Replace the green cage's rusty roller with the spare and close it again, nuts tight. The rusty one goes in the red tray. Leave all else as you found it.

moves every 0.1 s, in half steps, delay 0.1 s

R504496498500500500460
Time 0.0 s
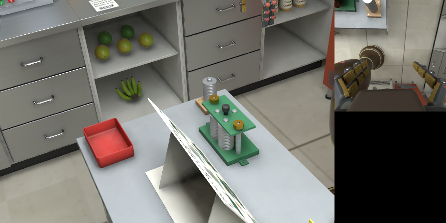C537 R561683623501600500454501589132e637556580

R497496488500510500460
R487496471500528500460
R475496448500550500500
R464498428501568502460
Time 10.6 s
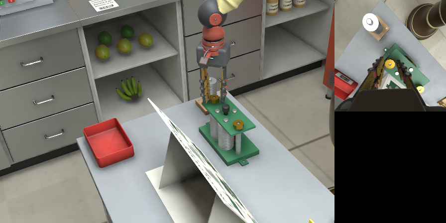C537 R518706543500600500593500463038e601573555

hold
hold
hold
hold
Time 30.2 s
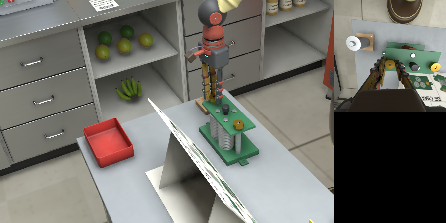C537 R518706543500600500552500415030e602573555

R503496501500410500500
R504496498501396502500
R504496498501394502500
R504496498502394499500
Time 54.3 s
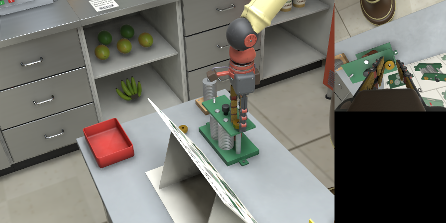C537 R534706509500600500508500400038e610571541

R499498503500604500500
R501498502498608501500
R503496501498610501500
R503496503499610498500
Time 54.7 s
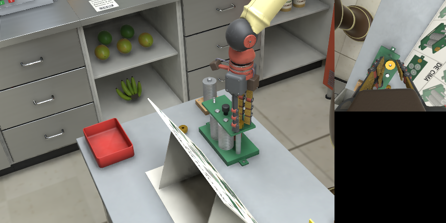C537 R534706509500600500435500424038e610571541

R501496502499608498500
R499498503500608500500
R501498502498608501500
R503496501498608501500
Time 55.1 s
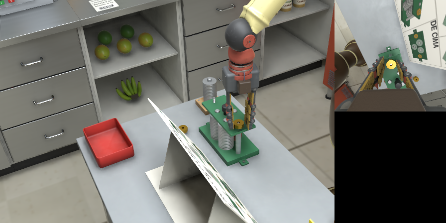C537 R533706509500600500400500496038e610571541

R503496503500608500500
R501496502500610500500
R503498501499610498500
R503498503497608499500
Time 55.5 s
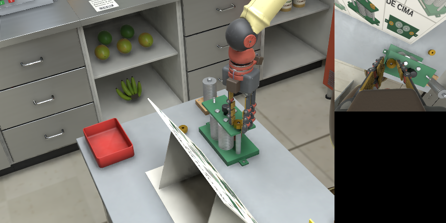C537 R533706508500600500430499571038e610571541

R503498503498608501500
R503496501500608500500
R503496501499608498500
R501498502497608499500
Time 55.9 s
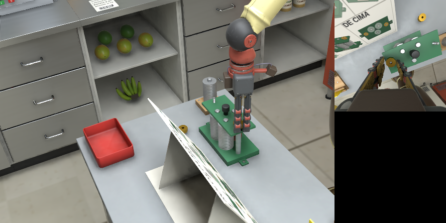C537 R534706509500600501505499600038e610571541

R499498503498610501500
R501496502500610500500
R503496501500608500500
R503496501498608501500
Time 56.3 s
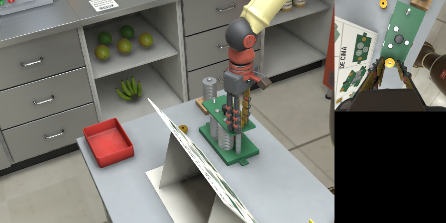C537 R534706509500600501577500564038e610571541

R501496502498608501500
R502496504498602501482
R501498502500566500500
R501498502500528500500
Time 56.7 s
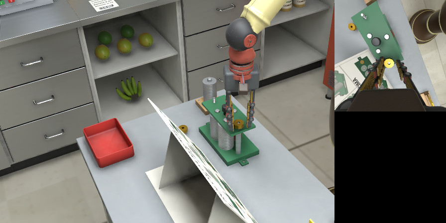C537 R534706509500600500600500493038e610571541

hold
hold
R505496502
hold
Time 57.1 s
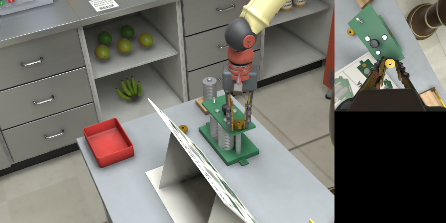C537 R533706509499600500599501486030e610571541

hold
hold
R509496500499456498500
R509496500501414497500
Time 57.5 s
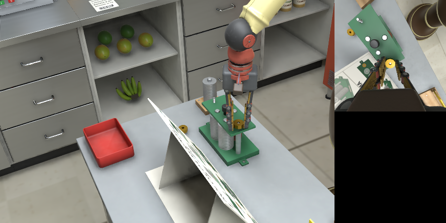C537 R533706509499600500600501491029e610571541

R509496500502398499500
R509496500502396499500
R508496499502396499500
R506496499502396499500
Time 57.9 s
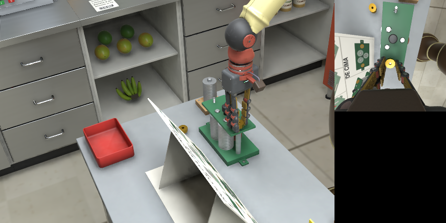C537 R533706509499600500579500561029e610571541

R506496499502396499500
R506496499501398497500
R506496499501398497500
R506496499502396499500
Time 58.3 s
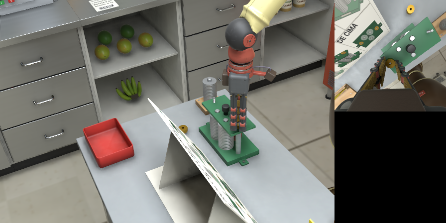C537 R533706509499600500514500599029e610571541

R505496498502396499500
R505496498502396499500
R507496497502396499500
R507496497503396501500
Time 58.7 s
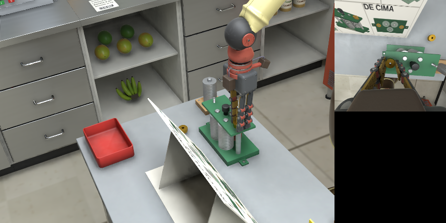C537 R533706509500600499441501581029e610571541

R507496497503396501500
R507496495503396501500
R507496495503396501500
R508496494503396501500
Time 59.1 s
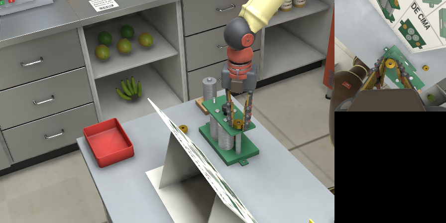C537 R533706509500600499403500526029e610571541

R509496496501396502500
R509496496500396500500
R509496496500396500500
R509496496500396500500
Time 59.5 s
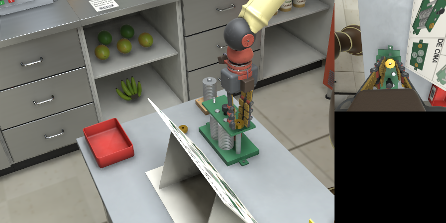C537 R533706509500600500418500443029e610571541

R509496496500396500500
R509496496500396500500
R511496495502396499500
R512496497502404499510
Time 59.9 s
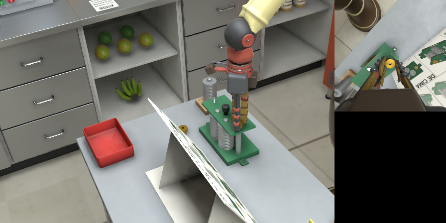C537 R532706509499600500481500402029e610571541

R510496498499440498509
hold
R510496498501500497500
R504496498502512499500
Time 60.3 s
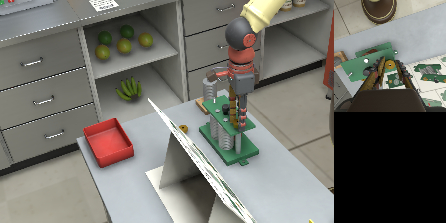C537 R534706509500600500517500401037e610571541

R498498501500548500500
R499498503498586501500
R502498504498604501500
R503496503497608499500
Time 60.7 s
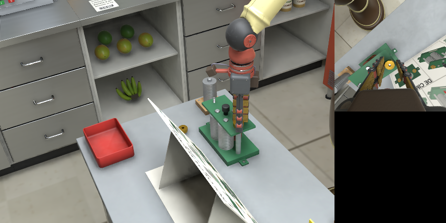C537 R534706509500600500471500404038e610571541

R501496502499610498500
R501496502500610500500
R501498502500608500500
R503498501498608501500
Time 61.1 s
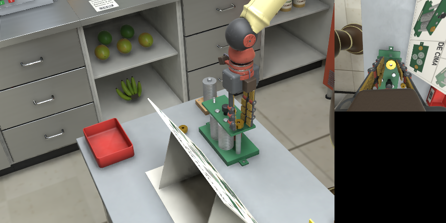C537 R534706509500600500410500457038e610571541

R501496502498608501500
R501496502500608500500
R501496502499608498500
R503498503499610498500
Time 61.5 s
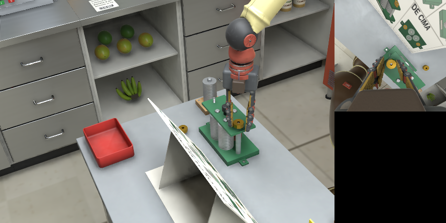C537 R533706508500600500407499537038e610571541

R503498503499610498500
R505498502498608501500
R503496503498608501500
R503496501500608500500
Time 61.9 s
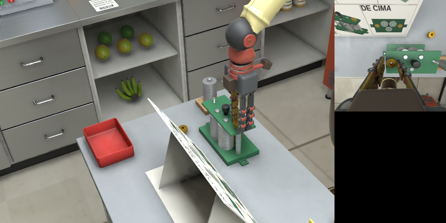C537 R534706509500600500464500593038e610571541

R501496502499608498500
R500498500497608499500
R501498502498610501500
R502496504500610500500
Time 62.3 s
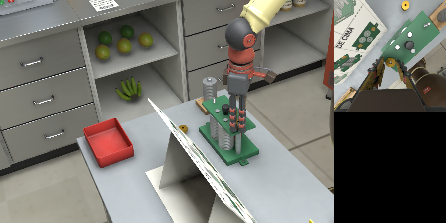C537 R534706508500600500544500590038e610571541

R501496502500608500500
R501496502498608501500
R503498501498608501500
R503496501498602501482
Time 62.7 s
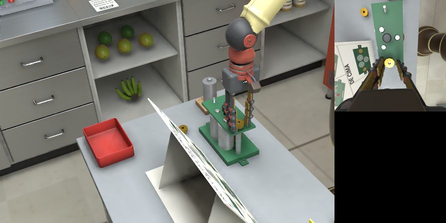C537 R534706509500600500596500528038e610571541

R501496502500566500500
R502498504499528498500
R503498503
hold
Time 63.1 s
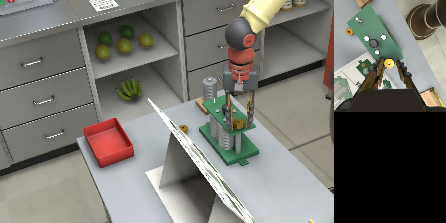C537 R533706509500600500599500487037e610571541

hold
hold
hold
hold
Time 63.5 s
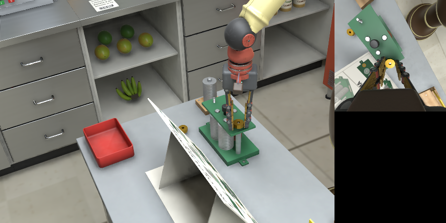C537 R533706509500600500599500486030e610571541

R506496499500456500500
R506496499502414499500
R506496499502398499500
R506496499500396500500
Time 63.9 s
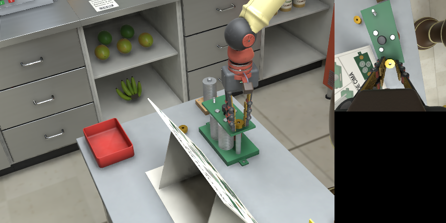C537 R533706509500600500596500527029e610571541

R506496499500396500500
R507496497500396500500
R507496497500396500500
R507496497502396499500
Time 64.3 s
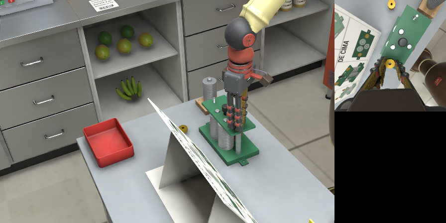C537 R533706509500600500550500587029e610571541

R507496497502396499500
R507496497502396499500
R507496497502396499500
R507496497502396499500
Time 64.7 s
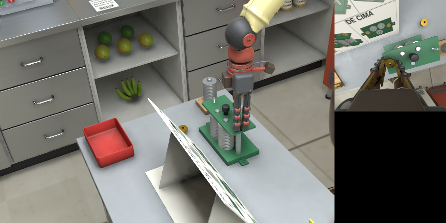C537 R533706509499600500475500597029e611571541

R507496497502398499500
R509496496502398499500
R509496496502396499500
R509496496502396499500
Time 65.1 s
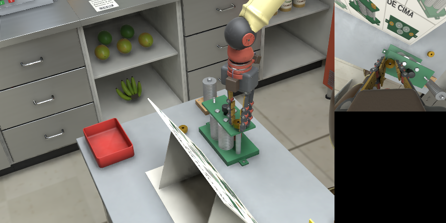C537 R533706509499600499415500553029e610571541

R509496496502396499500
R509496496502396499500
R509496496502396499500
R510496498500396500500
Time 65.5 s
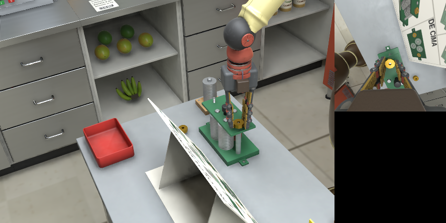C537 R533706509500600500402500478029e610571541

R510496498500396500500
R510496498500396500500
R510496498500396500500
R510496498500396500500
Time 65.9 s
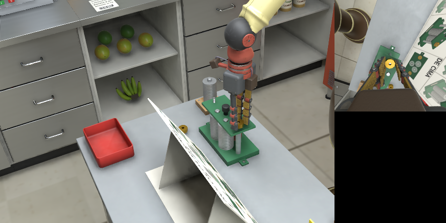C537 R533706509499600500438500422029e610571541

R510496498501396497500
R508496499501404497510
R508496499501440497509
R508496499500480500500
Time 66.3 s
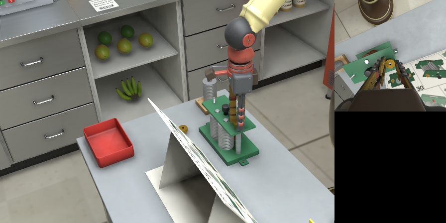C537 R533706509499600500513500401029e610571541

R508496499500500500500
R508496499499510498500
R504496500499546498500
R501498502499584498500
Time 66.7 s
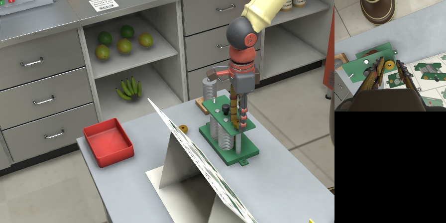C537 R534706509500600500509500400039e611571541

R500498500499602498500
R501498502500604500500
R501496502500604500500
R501496502498604501500
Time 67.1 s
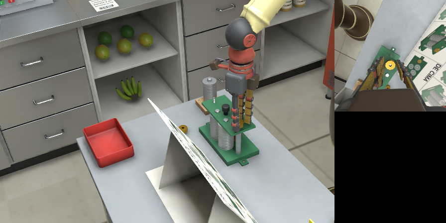C537 R534706509500600500438500422038e610571541

R501496502498606501500
R502498504500606500500
R501498502500604500500
R501496502500604500500
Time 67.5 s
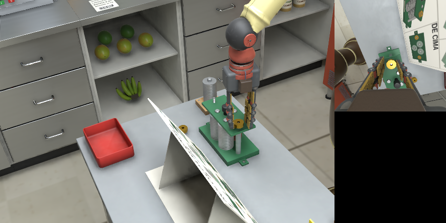C537 R534706509500600500400500491038e610571541

R503496501497604499500
R503496503497604499500
R503498503500606500500
R503498503500606500500
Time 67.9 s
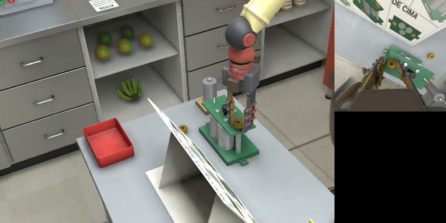C537 R534706509500600500424500565038e610571541

R501496502498604501500
R501496502497604499500
R501496502499606498500
R501498502500606500500
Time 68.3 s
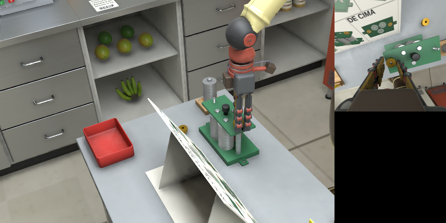C537 R534706509500600500493500600038e610571541

R503498501500604500500
R503496501498604501500
R501496502498604501500
R502496504498604501500
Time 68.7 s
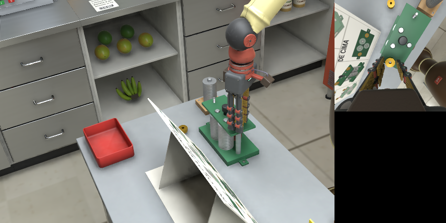C537 R534706508500600500567500574038e610571541

R501496502499606498500
R501496502499606498500
R501498502498604501500
R503498503498604501500
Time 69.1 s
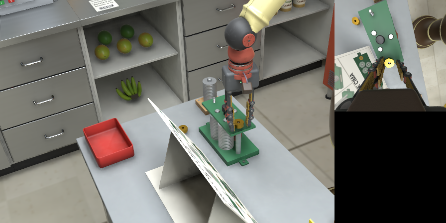C537 R533706509500600500600500504038e610571541

R503496503500604500500
R503496501500598500482
R502498499500564500500
R501498502500526500500
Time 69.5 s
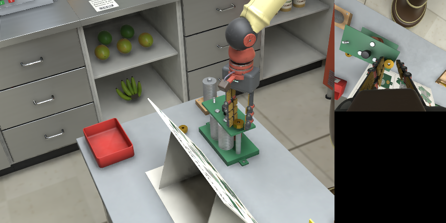C537 R534706509500600500576500436039e610571541

R502498504500508500500
hold
hold
hold
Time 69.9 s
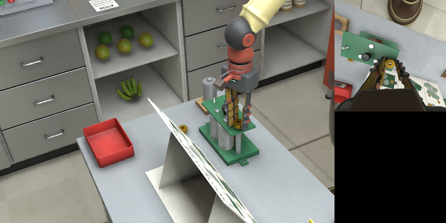C537 R533706509500600500572501430030e610571541

hold
hold
R508496499500454500500
R508496499500408500500
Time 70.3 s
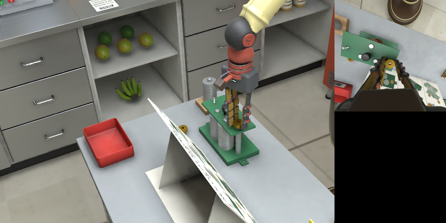C537 R533706509500600500575501434029e610571541

R508496499500392500500
R508496499502392499500
R508496499502392499500
R508496499502392499500
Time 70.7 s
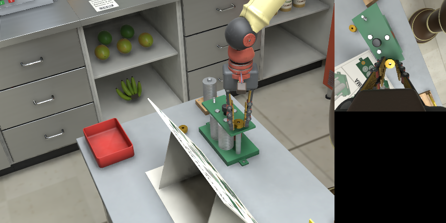C537 R533706509499600500600501496029e611571541

R508496499499392498500
R507496497501392497500
R507496497501392497500
R507496497501390497500
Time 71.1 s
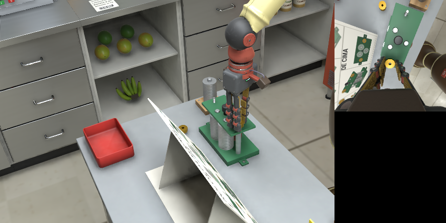C537 R533706509499600501565500576029e611571541

R507496497500390500500
R507496497500392500500
R507496497502392499500
R507496497502392499500
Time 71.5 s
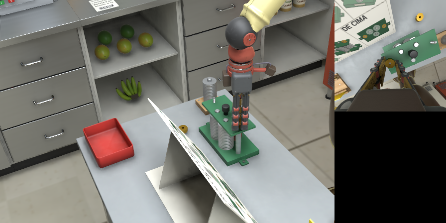C537 R533706509499600500489500599029e611571541

R507496497502392499500
R507496497502392499500
R509496496502390499500
R509496496502390499500
